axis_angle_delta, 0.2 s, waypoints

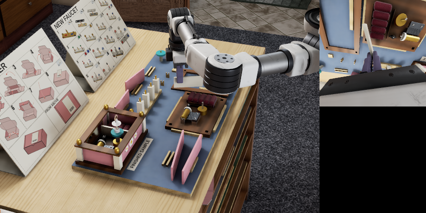R 681 67 104, 0 -1 -100, -56 83 -1, 4. Base. Camera -72 1401 1060, 44 -69 -57, -86 -52 -2

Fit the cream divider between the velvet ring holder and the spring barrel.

position: -4.0 1.9 -0.3; rotation: -0.01 0.03 -1.00 16.2; gripper: 0.0
